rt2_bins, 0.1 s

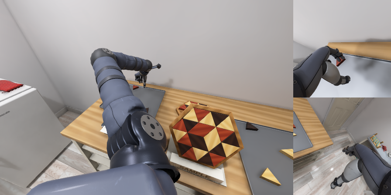R 598 -216 341, 0 0 -100, 100 0 0, 96, tips 15 -12 123, 21 106 124, 4 106 125, -13 107 122, -28 104 102. L 171 850 80, -1 3 -100, 25 -97 -4, 56, tips 14 -11 125, 24 -82 126, 6 -82 125, -10 -40 66, -21 -39 60. Base. Head 80 37. Camera 66 85 526, 14 78 -61, 98 -18 0

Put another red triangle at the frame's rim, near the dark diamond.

0 128 128 128 128 128 128 0 128 128 128 128 128 128 128 128 128 128 128 128 128 128 128 117 141 124 127 127 137 107 128 128 128 128 128 128 128 128 128 128 128 128 128 128 128 128 128 128 128 128
